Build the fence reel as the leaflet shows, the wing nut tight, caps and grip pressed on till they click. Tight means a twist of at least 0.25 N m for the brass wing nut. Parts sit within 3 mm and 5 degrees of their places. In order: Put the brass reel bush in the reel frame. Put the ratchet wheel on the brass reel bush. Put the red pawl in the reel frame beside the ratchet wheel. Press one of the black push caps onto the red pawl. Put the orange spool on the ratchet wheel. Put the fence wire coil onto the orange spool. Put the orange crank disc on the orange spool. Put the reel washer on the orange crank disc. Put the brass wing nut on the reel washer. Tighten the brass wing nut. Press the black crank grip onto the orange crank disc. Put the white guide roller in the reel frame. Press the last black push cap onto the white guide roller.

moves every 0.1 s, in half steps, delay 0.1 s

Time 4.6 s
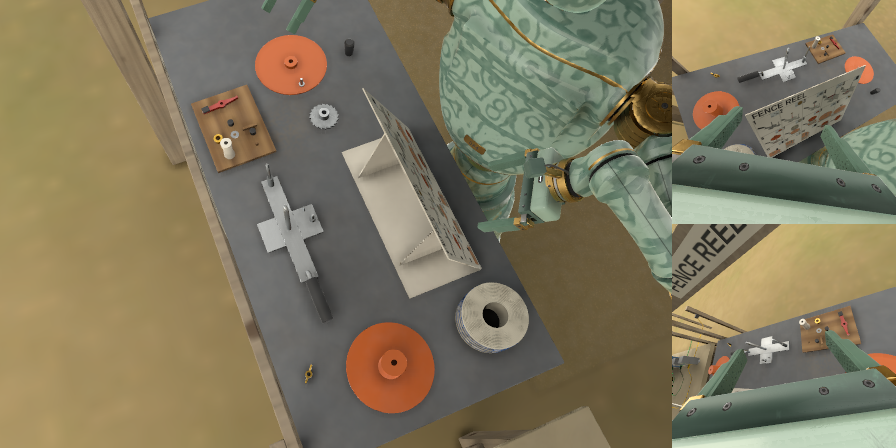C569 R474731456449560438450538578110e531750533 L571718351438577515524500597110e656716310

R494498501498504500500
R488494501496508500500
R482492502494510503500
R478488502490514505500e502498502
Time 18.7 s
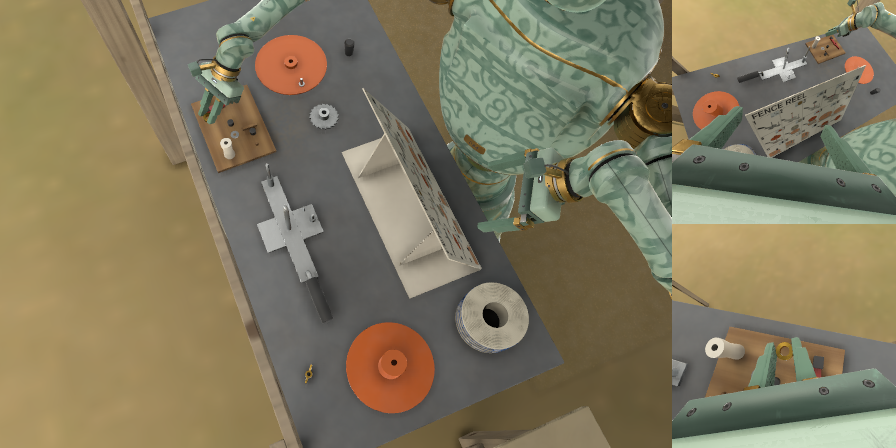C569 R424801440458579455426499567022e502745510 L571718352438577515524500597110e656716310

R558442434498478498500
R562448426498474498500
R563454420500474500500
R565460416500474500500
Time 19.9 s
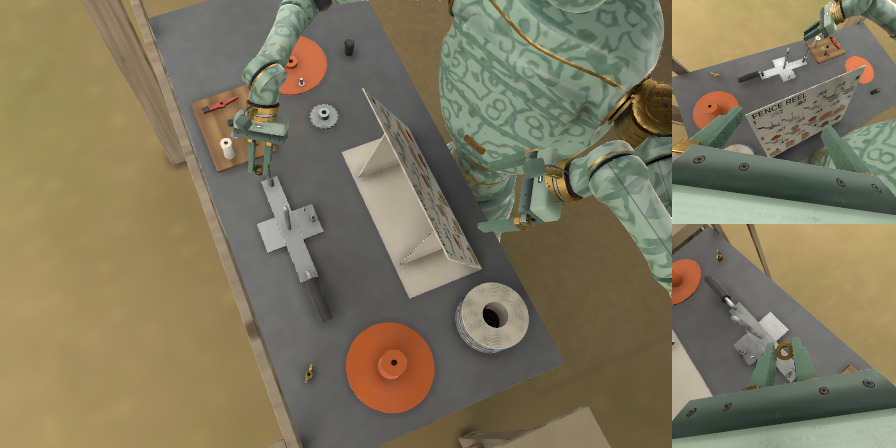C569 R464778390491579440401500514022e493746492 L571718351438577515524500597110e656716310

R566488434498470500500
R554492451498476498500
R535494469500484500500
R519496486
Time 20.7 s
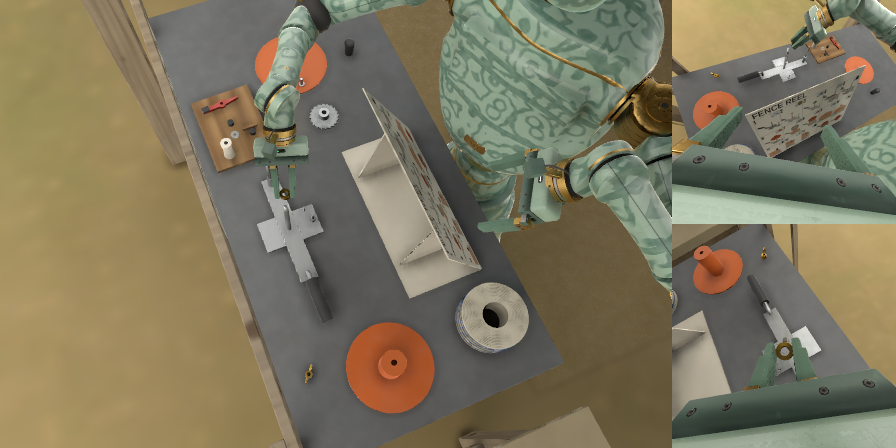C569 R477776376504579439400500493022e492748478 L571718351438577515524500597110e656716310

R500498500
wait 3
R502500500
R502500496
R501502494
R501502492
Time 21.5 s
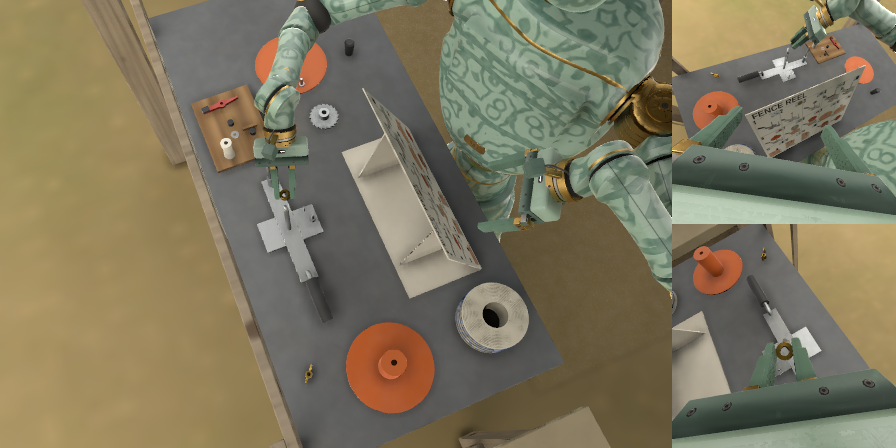C569 R477776375504579439400500493022e492748477 L571718351438577515524500597110e656716310

R501504490
R501504490
R501504490
R501502490
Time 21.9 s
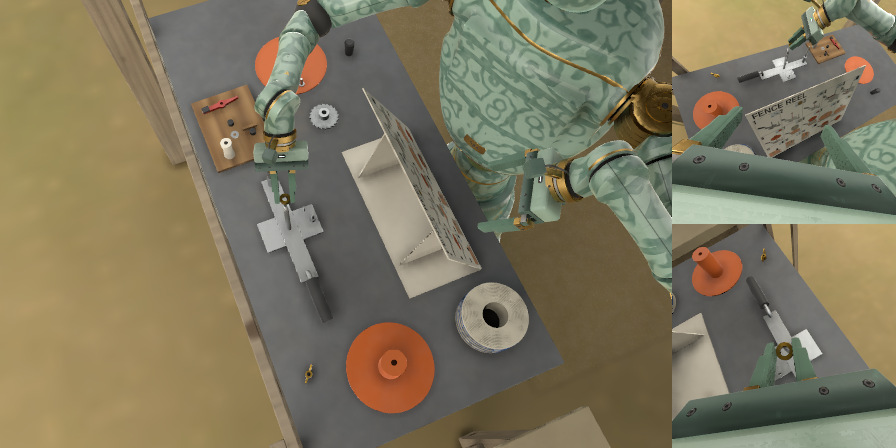C569 R477777373504579439400500493022e492748475 L571718351438577515524500597110e656716310

R501502490
R501502492
R501504494
R500506496
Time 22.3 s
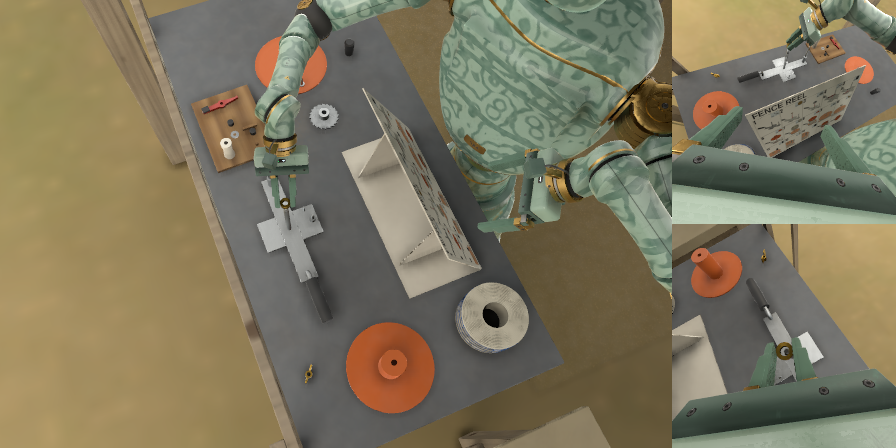C569 R478778371504579439400500493022e492749473 L571718351438577515524500597110e656716310

R500508498
R502510500
R502510500
R500510500
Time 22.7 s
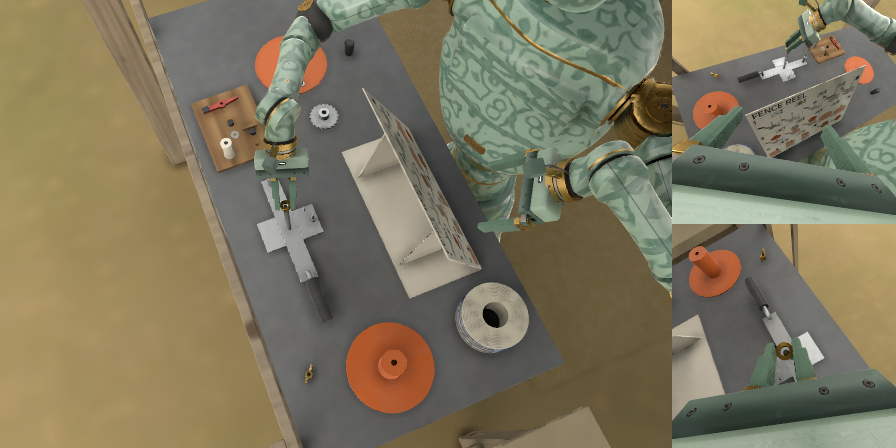C569 R478780370504579439400500493022e493750473 L571718351438577515524500597110e656716310

R500510500
R500510500
R502510502
R502512502
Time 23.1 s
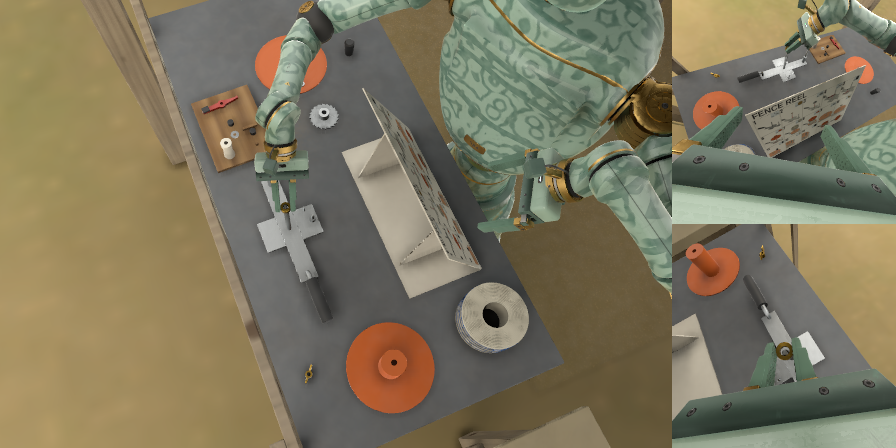C569 R477782370504579439400500493022e493751473 L571718351438577515524500597110e656716310

R500510502
R500508500
R500510500
hold
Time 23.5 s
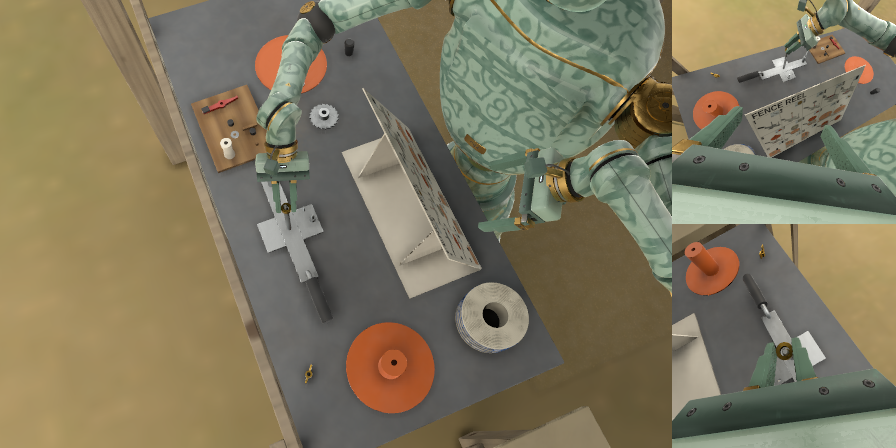C569 R478784370504579438400499493022e494751473 L572718352437576515524500597110e657716310

hold
hold
hold
hold
R502510500
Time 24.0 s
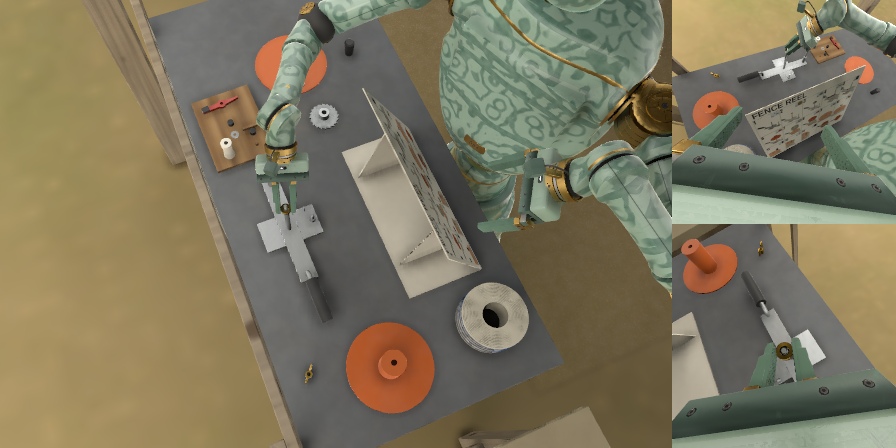C569 R477785371504579439400500493022e494752473 L571718352438577515524500597110e656716310

R502524500
R502544500
R502560498
R502568498
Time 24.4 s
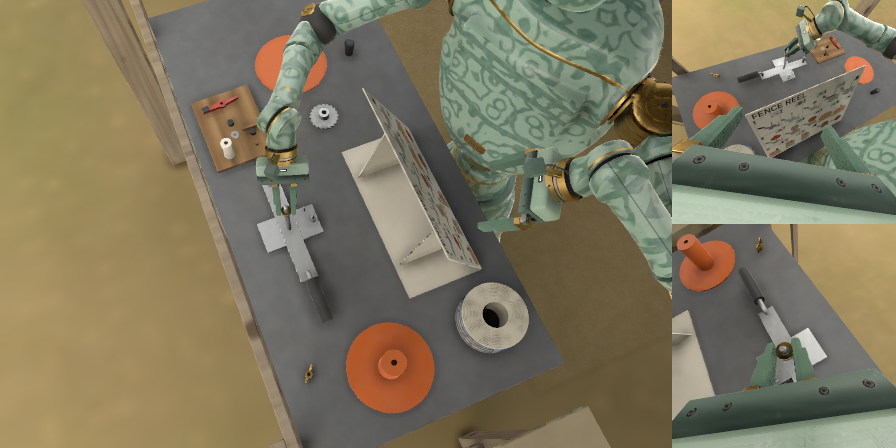C569 R477791371504579439400500493022e496755473 L571718352438577515524500597110e656716310

R502572500
R502572500
R502568500
R502556500
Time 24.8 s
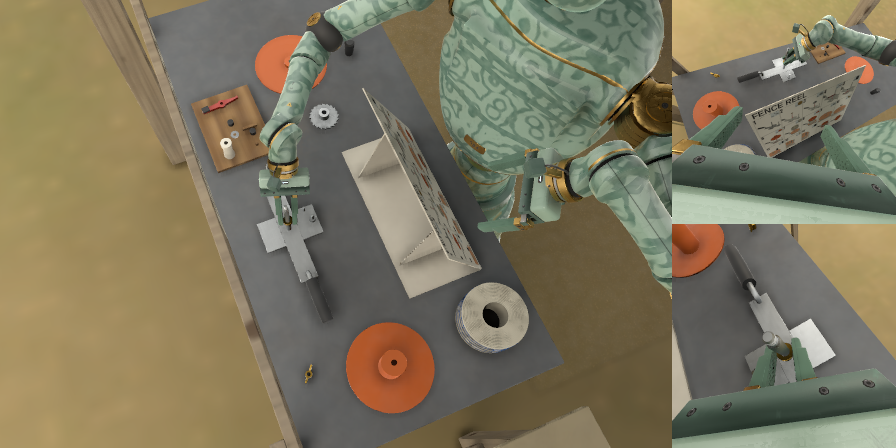C569 R478805370504579439400500493022e499759472 L571718351438577515524500597110e657716310

R500542500e517522492
R500526500
R500514500
hold
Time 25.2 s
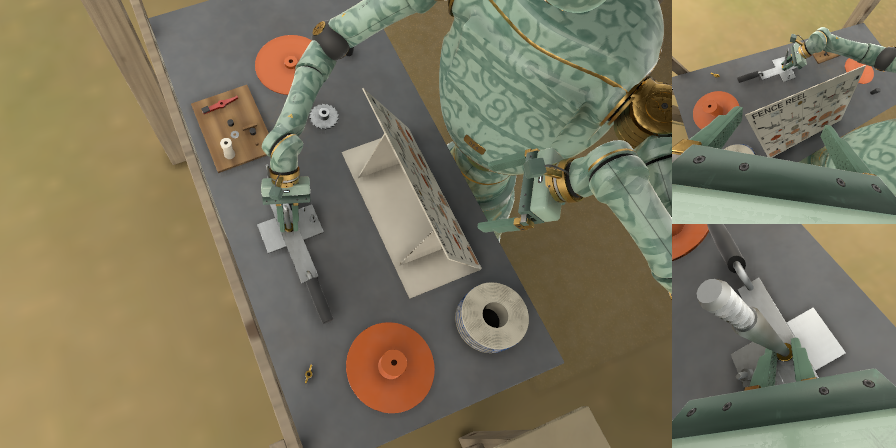C569 R478814370504579439400500493021e502763470 L571719351438577515524500597110e656716310

hold
R500500502500500500512
hold
hold
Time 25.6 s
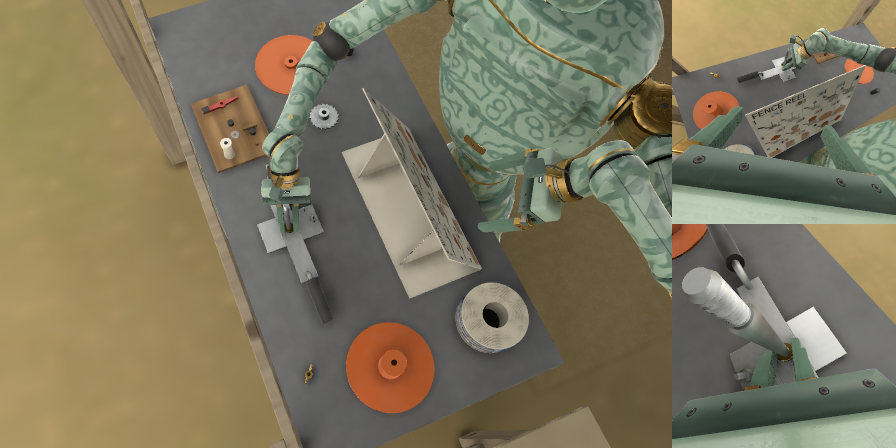C569 R478815370504579438400500493033e503764470 L571718351438577515524500597110e656716310

hold
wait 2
R500492504
R501484510
R500470520
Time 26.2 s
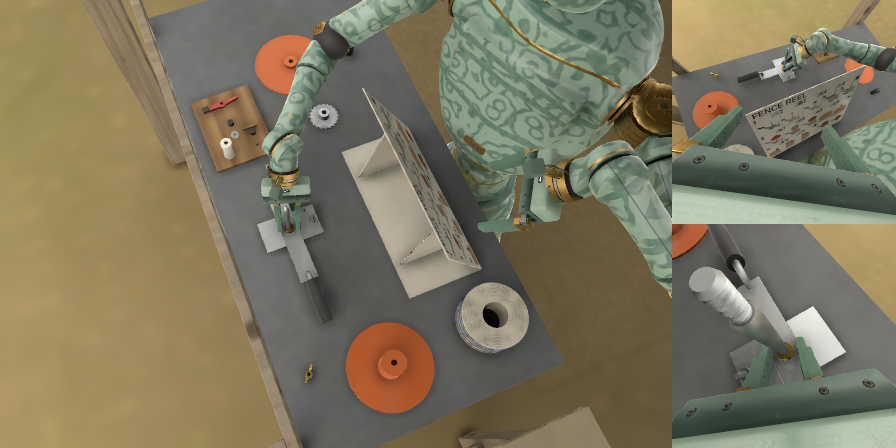C569 R477814371504579439400500493033e502763471 L571718351438577515524500597110e656716310

R499458528
R497448532
R499446530
R500456524
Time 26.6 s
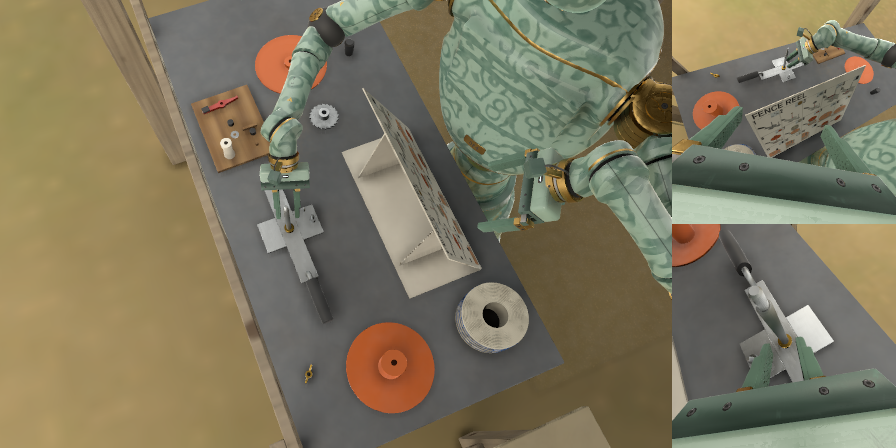C569 R477805377504579439400500493033e500760477 L571718352438577516524500597110e656716310

R499468516
R499484508
hold
R500498500
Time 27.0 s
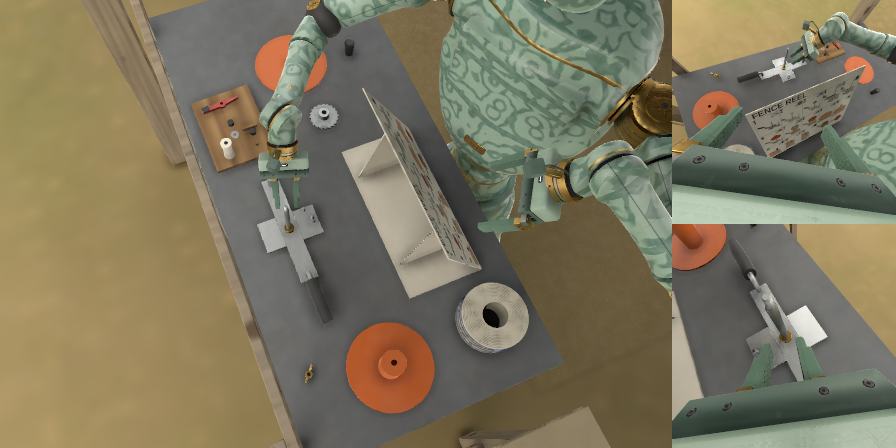C569 R477799380504579439400500493033e498757482 L571718351438577515524500597110e656716310

hold
hold
hold
Re508510497
Re519528492
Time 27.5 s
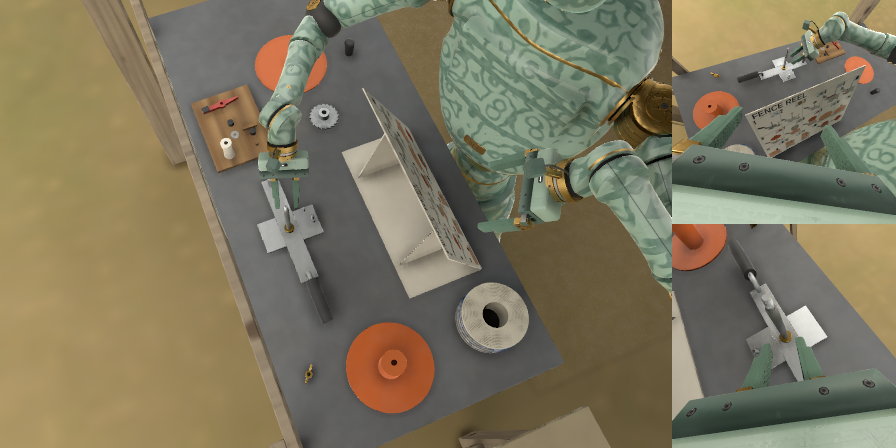C569 R477799380504579439400500493033e498757482 L571718351438577515524500597110e656716310

Re529540487
Re533542483
Re536540481
Re529530483
